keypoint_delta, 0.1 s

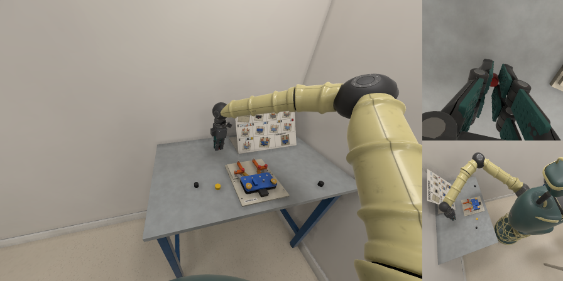R 44 506 675, -2 100 6, 33 7 -94, 11. Base. Camera 576, 0 57 82, 100 0 0

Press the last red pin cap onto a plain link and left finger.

R524495452502501486497499507 B500500500
